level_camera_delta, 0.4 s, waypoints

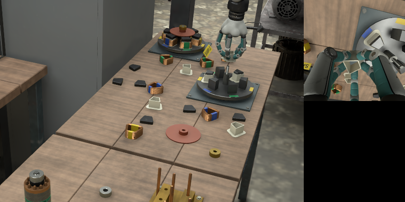R 359 733 1794, 0 100 2, -88 1 -47, 33, tips 0 -26 146, 22 -7 146, 13 18 146, -14 20 145, -24 -8 147. Base. Camera 1707, 3 47 88, 100 -6 0

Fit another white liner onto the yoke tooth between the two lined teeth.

R466505454499500500485t500504499i492503496m495493496r503495497l510503496 B500500500
